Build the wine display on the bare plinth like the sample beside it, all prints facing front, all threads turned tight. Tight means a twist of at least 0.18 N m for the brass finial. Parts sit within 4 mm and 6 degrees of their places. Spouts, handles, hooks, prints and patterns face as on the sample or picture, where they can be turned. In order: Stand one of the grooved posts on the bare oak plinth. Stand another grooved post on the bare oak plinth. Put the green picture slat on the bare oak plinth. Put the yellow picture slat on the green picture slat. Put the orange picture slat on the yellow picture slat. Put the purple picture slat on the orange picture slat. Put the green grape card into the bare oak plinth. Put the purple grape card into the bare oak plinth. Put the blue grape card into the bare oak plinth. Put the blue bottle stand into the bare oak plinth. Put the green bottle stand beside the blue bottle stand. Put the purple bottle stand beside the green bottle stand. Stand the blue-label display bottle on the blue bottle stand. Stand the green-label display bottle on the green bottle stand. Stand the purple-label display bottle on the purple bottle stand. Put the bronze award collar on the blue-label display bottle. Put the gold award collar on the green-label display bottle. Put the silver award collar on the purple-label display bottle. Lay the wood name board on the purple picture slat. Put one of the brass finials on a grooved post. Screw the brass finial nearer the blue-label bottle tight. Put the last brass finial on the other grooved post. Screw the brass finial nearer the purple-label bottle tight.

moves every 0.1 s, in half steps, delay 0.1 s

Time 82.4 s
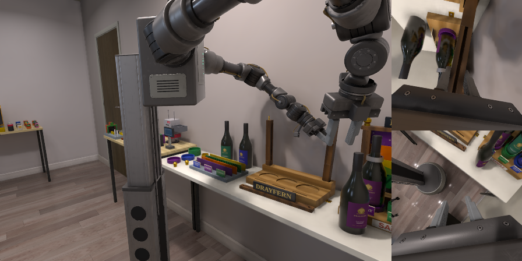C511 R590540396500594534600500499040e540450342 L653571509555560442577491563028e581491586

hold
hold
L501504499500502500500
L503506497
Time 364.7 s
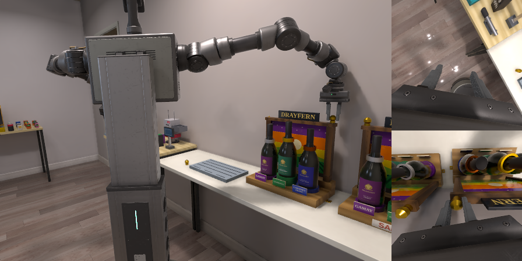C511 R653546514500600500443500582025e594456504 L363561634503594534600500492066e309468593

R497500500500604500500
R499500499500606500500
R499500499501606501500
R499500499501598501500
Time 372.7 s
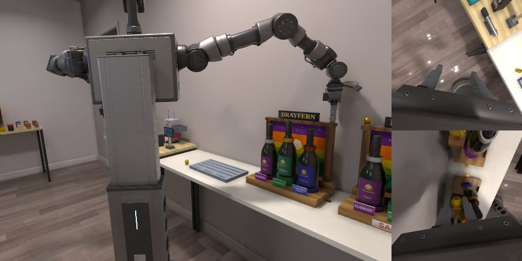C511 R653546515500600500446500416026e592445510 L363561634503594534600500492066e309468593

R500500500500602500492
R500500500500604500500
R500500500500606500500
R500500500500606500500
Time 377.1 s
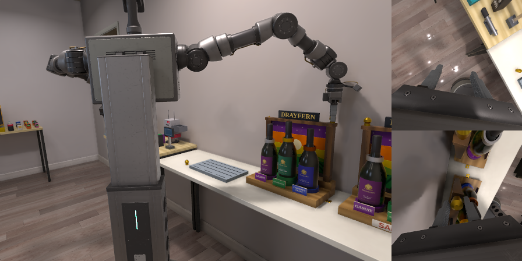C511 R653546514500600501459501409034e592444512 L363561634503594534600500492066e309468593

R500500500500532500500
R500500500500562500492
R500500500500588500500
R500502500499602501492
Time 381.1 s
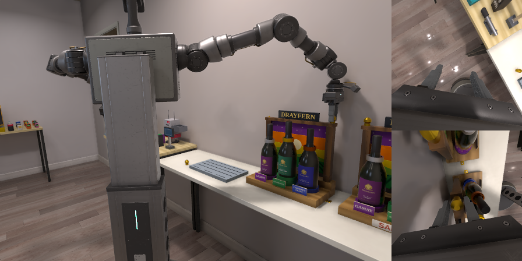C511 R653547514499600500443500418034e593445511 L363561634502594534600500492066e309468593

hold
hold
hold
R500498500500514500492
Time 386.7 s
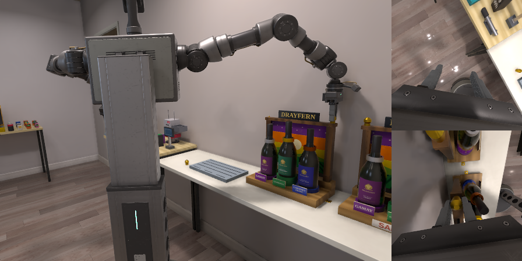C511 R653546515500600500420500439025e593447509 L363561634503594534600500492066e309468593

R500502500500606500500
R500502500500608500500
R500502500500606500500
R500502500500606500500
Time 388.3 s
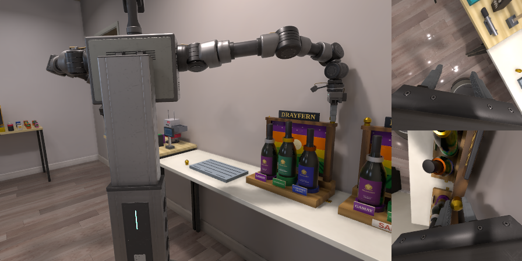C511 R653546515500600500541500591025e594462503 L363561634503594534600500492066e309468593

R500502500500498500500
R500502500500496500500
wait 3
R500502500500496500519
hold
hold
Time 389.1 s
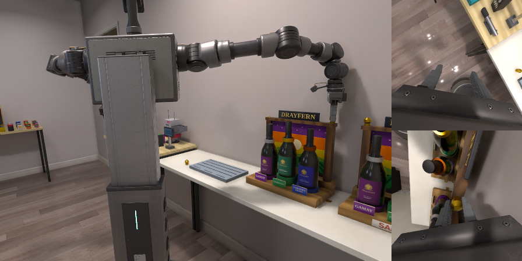C511 R653547514500600500540500591034e594462503 L363561634503594534600500492066e309468593

hold
hold
hold
R500496500
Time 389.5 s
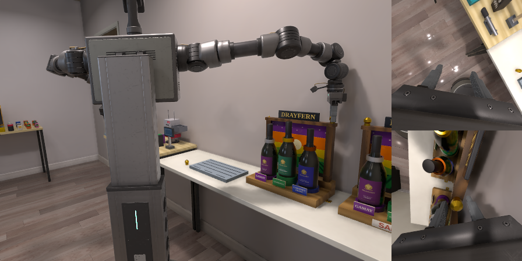C511 R653547515500600500539500592044e594462503 L363561634503594534600500492066e309468593

R500480500e499482504
R500464500e497470503
R493450499500496500500e491452492
R483448498500488500500e487448479
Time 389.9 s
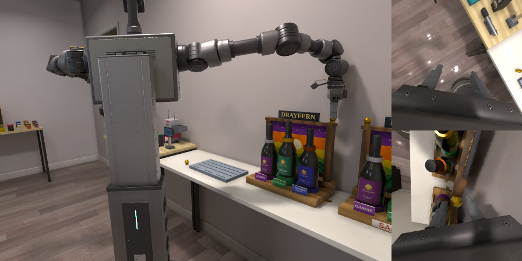C511 R653540515500600500538500592044e594457502 L363561634502594534600500492066e309468593

R467470494500476500500
R455498493501468501500
R448514494501462501500
R446518493500460500500
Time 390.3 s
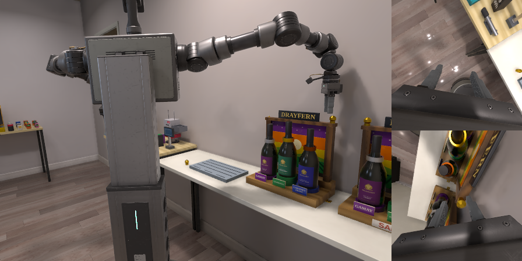C511 R645538514500600500518500598044e590450492 L363561634503594534600500492066e309468593

R448518494500460500500
R446516493500462500500
R445514494501462501500
R445516494500460500500
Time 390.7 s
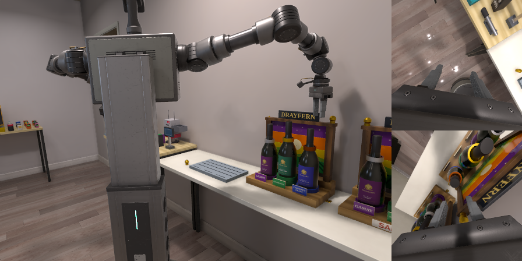C511 R632542512500600500486500599044e585448482 L363561634503594534600500492066e309468593

R446516493500460500500
R448516494500460500500
R447516492500462503500
R448518494500462503500
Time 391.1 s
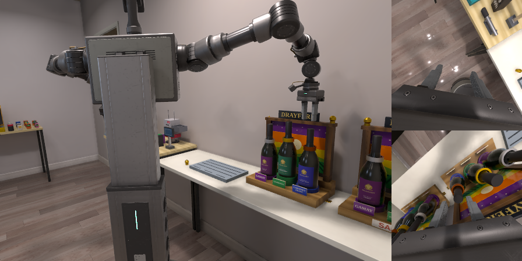C511 R621545511499600500458500591044e581446476 L363561634502594534600500492066e309468593

R446516493500462500500
R448516494500460500500
R446516493500460500500
R446516493500460500500
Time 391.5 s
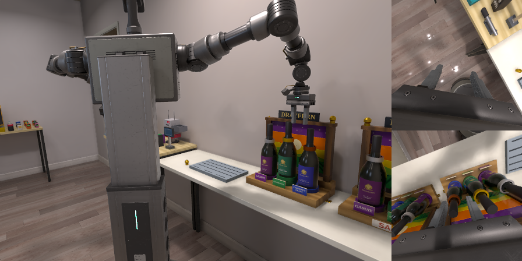C511 R610549510500600500434500575044e577445472 L363561634503594534600500492066e309468593

R446516493500462500500
R448518494501460501500
R448518494501462501500
R449516496500462500500
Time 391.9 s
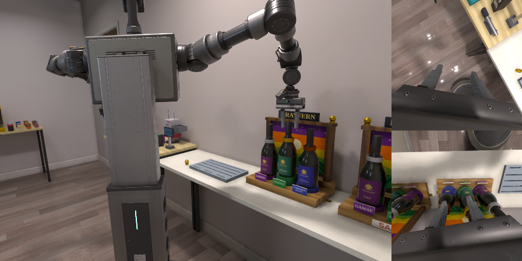C511 R599553508500600500416500554044e574444468 L363561634503594534600500492066e309468593

R449518501500460500500
R451520506500460500500
R455522513500462500500e506516500
R460522520499462501500e513520507
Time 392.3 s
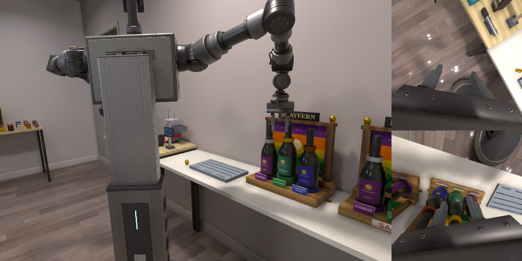C511 R590556510500600500405500531044e574445467 L363561634503594534600500492066e309467593

R462526525499460501500
R463528531500460500500
R466528533500460500500
R464526535500462500500
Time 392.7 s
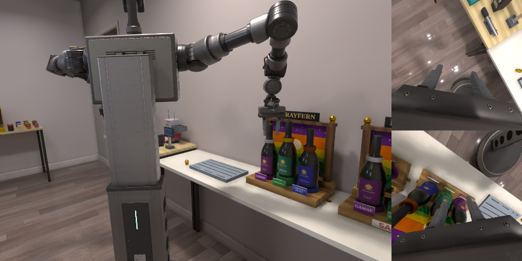C511 R581563517500600499400500499044e579450471 L363561634503594534600500492066e309468593

R464528535500462500500
R466528536500460500500
R467528535500460500500
R467528535500462500500
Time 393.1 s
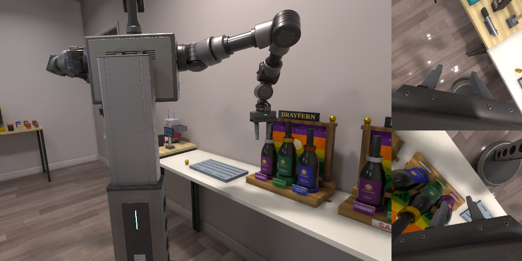C511 R575568523500600499403500475044e585455480 L363561634503594534600500492066e309468593

R464528535501460501500e525536543
R464526535501460501500e524536547
R466526533500462500500e524532550
R466528533500462500500
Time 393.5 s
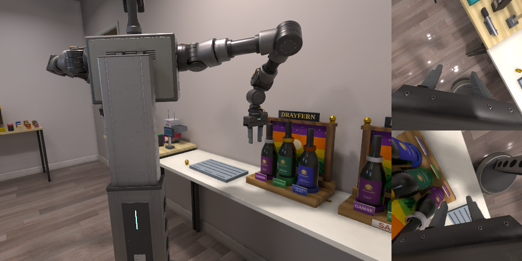C511 R568574530500600500414500448044e591463490 L363561634503594534600500492066e309468593

R464528535500460500500
R464528535500460500500
R467528535500462500500
R467528535500462500500
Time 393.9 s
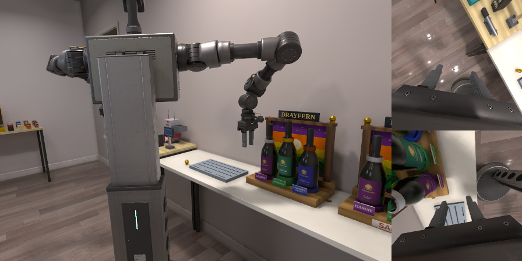C511 R561580538500600500432500426044e595469505 L363561634502594534600500492066e309468593

R466526533500460500500
R466526533500460500500
R466528533500460500500
R466528533500462500500
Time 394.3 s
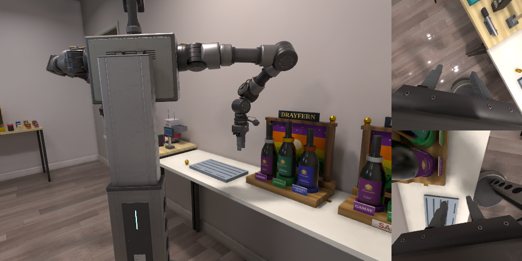C511 R554585545500600500456500410044e597475522 L363561634502594534600500492066e309468593

R464528535500462500500
R464528535500460500500
R466528536500460500500
R466526536500460500500
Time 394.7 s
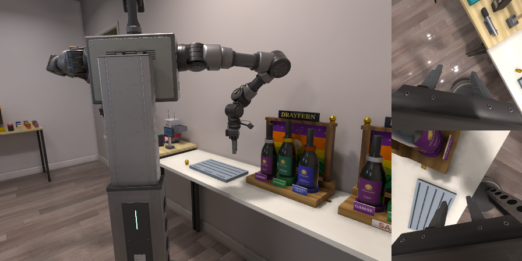C511 R546592553500600500487500401044e595482539 L363561634502594534600500492066e309467593

R466526533500460500500
R466528533500462500500
R464528535500462500500
R466528533500462500500
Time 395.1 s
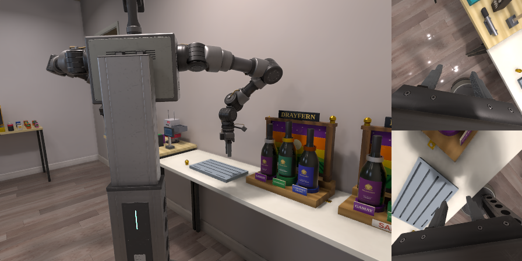C511 R539597560501600500511500401044e590490553 L363561634502594534600500492066e309467593

R466528533500460500500
R467528535500460500500
R464526535501460501500
R464526535501460501500
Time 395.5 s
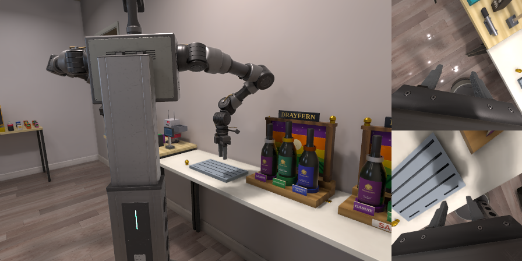C511 R531604568500600500543500410044e584496564 L363561634503594534600500492066e309467593

R466528533500462500500
R466528533500462500500
R467528535500460500500
R467526535500460500500
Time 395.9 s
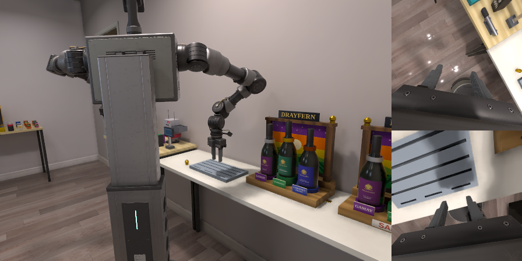C511 R525609574500600500564500423044e576501574 L363561634503594534600500492066e309467593

R466526533500462500500
R466526533500462500500
R471522528500470500500
R481516520500478500500
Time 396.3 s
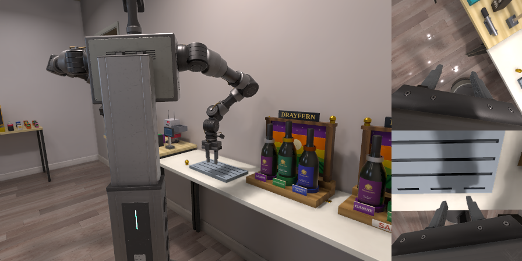C511 R518614581500600500582500442044e568506581 L363561634503594534600500492066e309468593

R490508510500488500500
hold
hold
hold
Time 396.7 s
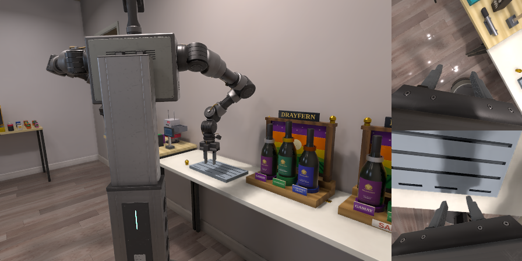C511 R517616582500600500585500447044e567506583 L363561634503594534600500492066e309468593

B500500501
B499500507
B498500519
B496500533
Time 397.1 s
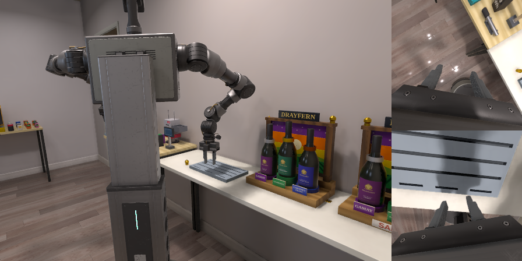C511 R515616585500600500586500450044e565506585 L359561631501594534600501495066e307468590

R497498500 L497500497 B495500546
L494500497 B494500557
L496500496 B493500566
R497500500 L497500497 B491499572
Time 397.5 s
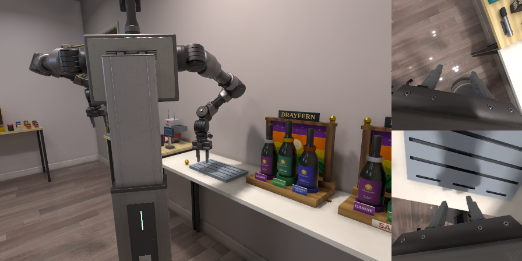C511 R502615593500600500593500463044e551506602 L341561616496594534600500510066e295468566

B491499575
B491499577
B492499575
B492499570
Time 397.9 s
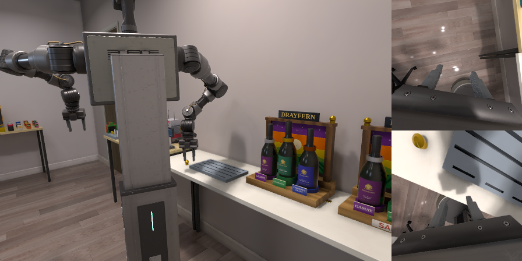C511 R481615601500600500599500485044e527507622 L319561587489594532595500532066e286468528

B493500563
B494500555
R503500500 B495500545
B496500533
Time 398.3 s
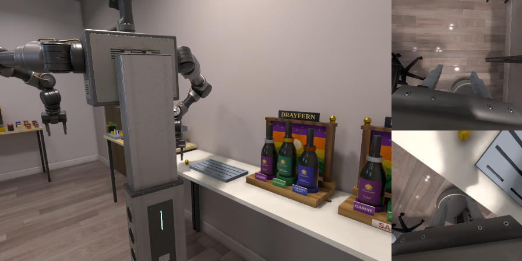C511 R465615605500600500600500501044e506507632 L307561564484594530588500547066e284468500

L503500503 B497500520
R503500500 L502500504 B501500505
L503500506 B511500489
B524499474
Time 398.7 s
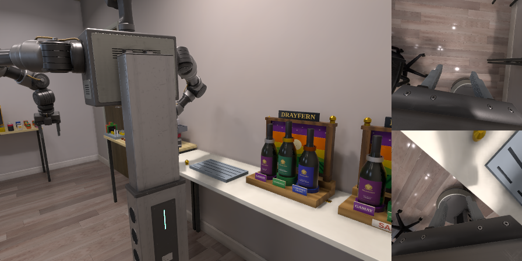C511 R462615605500600500600500504044e503506634 L305560561483594530587500549066e284468497

R500504506 L499502510 B537499461
B548498451
R499502507 B557497443
Re496494504 L500502506 B562496436
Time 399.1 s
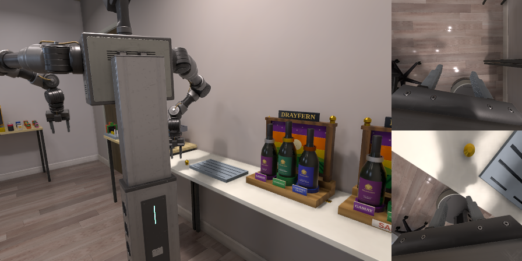C511 R467615618500600500599500490044e512506640 L305561596487594532593500537066e276468536

B563496436
L504498501 B561497439
B555497445
R501500499 B545498454
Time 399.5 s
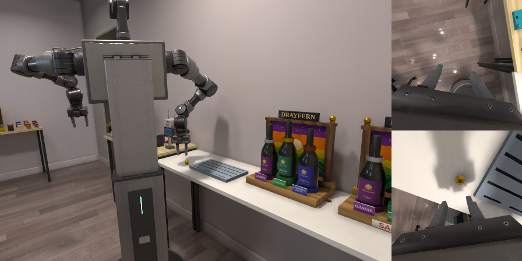C511 R476616634500600500596500472044e523506648 L313561642493594533598500519066e273468587

B534498465
B521499479
L500494489
R497496494 L497496489
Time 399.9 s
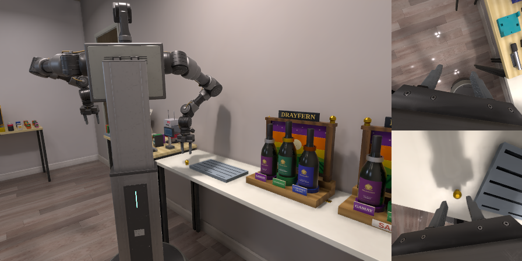C511 R480616639500600499594500465044e529506650 L319561659495594533599501512066e274468607

hold
hold
hold
hold
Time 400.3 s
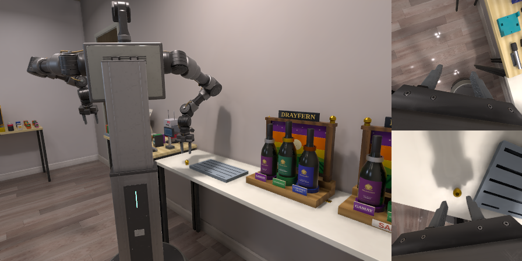C511 R480615639500600500594500465044e528506650 L318561658495594534599500512066e274468606

hold
hold
hold
hold
